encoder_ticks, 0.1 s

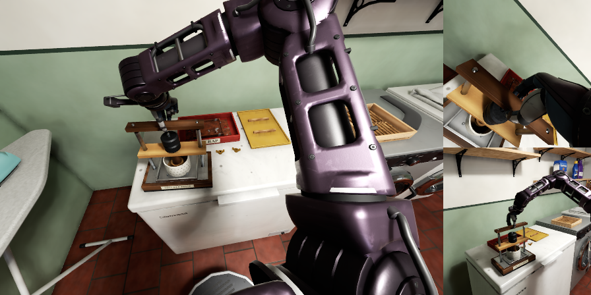R joints 128 24 -127 103 82 -69 102, 546 -93 261, 0 0 -100, 90 -43 0, 28, tips 13 18 104, 20 59 105, 5 58 105, -8 35 49, -18 35 44. Torso joints 699. Base. Head -30 46. Camera 120 -42 571, 59 -35 -73, -50 -86 0
3510,2316,600,3218,2986,1263,3203,28,13,18,104,20,59,105,5,58,105,-8,35,49,-18,35,44,699,0,0,2048,1704,2577

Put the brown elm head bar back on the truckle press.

3495,2317,594,3226,2965,1270,3222,14,13,26,103,20,55,104,5,54,103,-8,35,48,-18,35,44,699,0,0,2048,1705,2577
